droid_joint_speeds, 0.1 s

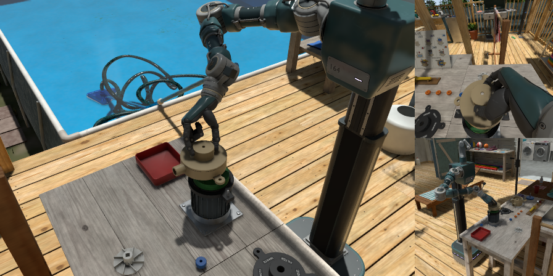R joints 59 65 -75 129 32 -48 107, 498 -86 242, 16 63 -76, 97 -25 0, 31, tips 15 16 124, 16 80 126, 7 44 64, -10 41 57, -21 41 52. Torso joints 782. Base. Camera 907 528 856, -44 -65 -62, -82 57 0

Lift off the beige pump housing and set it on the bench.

[0.18, -0.09, -0.13, -0.56, 0.02, 0.11, 0.11, 0.83, 0.000, 0.000, 0.000, 0.000, 0.000, 0.000, 0.000, 0.000, 0.000, 0.000, 0.000, 0.000, 0.000, 0.000, 0.000, -0.003, 0.000, 0.000, 0.00]
